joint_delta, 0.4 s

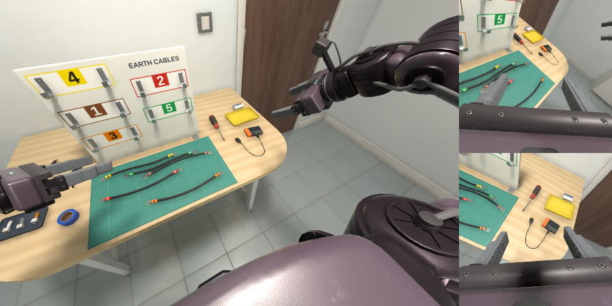R joints 75 118 -46 135 -55 13 -88, 427 -380 312, 75 14 -64, 40 -87 28, 89. L joints 23 56 4 131 -68 9 -81, 456 119 285, 43 -81 -40, -77 -56 31, 87. Torso joints 619. Base. Camera 123 -37 566, 60 -31 -74, -46 -89 0

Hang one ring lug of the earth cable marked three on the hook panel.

R463457470483525568373481 L562520399438485539372484 T499 B500500500
